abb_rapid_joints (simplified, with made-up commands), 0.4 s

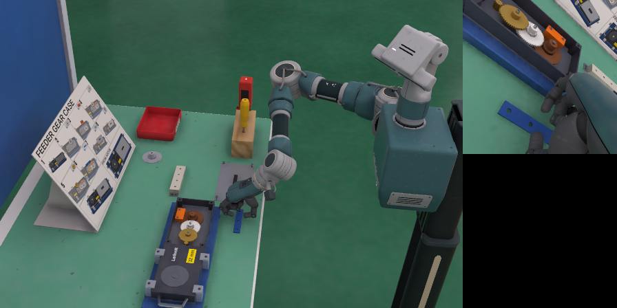R joints 84 33 -109 122 -144 79 -78, 467 -13 16, 0 1 -100, 100 -1 0, 16, tips 17 25 106, 17 68 107, 6 43 74, -10 40 65, -21 40 59. Torso joints 688. Base. Camera 387 1287 1236, 7 -79 -60, -99 -11 3
MoveAbsJ [84.4,32.8,-108.8,122.4,-144.3,79.2,-78.0], v10, fine, tool0;
g_MoveTo 15.6;
Set_thumb [16.6,25.2,106.3];
Set_index [17.1,68.2,107.4];
Set_middle [6.3,43.3,74.1];
Set_ring [-9.9,39.9,64.6];
Set_little [-21.3,39.5,58.6];
Set_torso [687.8];
Set_base [0.0,0.0,0.0];

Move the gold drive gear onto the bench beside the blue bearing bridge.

MoveAbsJ [87.8,33.2,-106.1,124.0,-139.3,81.1,-79.7], v100, fine, tool0;
Set_thumb [16.6,24.8,106.5];
Set_index [16.7,68.2,107.4];
Set_middle [6.3,43.6,73.9];
Set_ring [-9.9,39.9,66.0];
Set_little [-21.1,39.6,59.2];
Set_base [0.1,-0.2,0.0];
